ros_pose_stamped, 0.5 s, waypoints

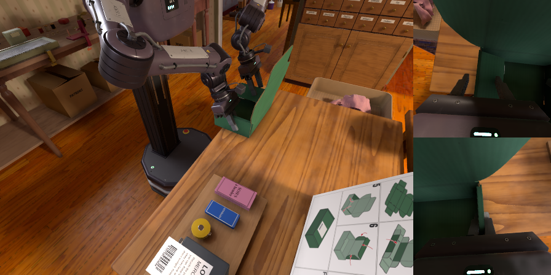R 439 -121 794, 47 -2 -88, -2 -100 1, 9. L 434 93 835, 44 -1 -90, -1 -100 1, 60. Base. Camera 655 -658 1324, -38 58 -72, 86 51 -4
right_pose: {position: {x: 0.4386, y: -0.1209, z: 0.7938}, orientation: {x: 0.970, y: -0.010, z: 0.243, w: 0.008}}
right_gripper: {position: 0.0088}
left_pose: {position: {x: 0.4341, y: 0.0932, z: 0.8351}, orientation: {x: 0.974, y: -0.003, z: 0.228, w: 0.004}}
left_gripper: {position: 0.0600}
base: {forward: 0.0000, left: 0.0000, turn_left: 0.000}

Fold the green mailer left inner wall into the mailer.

right_pose: {position: {x: 0.4378, y: -0.1196, z: 0.7953}, orientation: {x: 0.970, y: -0.006, z: 0.242, w: 0.001}}
right_gripper: {position: 0.0040}
left_pose: {position: {x: 0.4343, y: 0.0941, z: 0.8251}, orientation: {x: 0.973, y: -0.005, z: 0.231, w: 0.001}}
left_gripper: {position: 0.0461}
base: {forward: 0.0000, left: 0.0001, turn_left: 0.000}
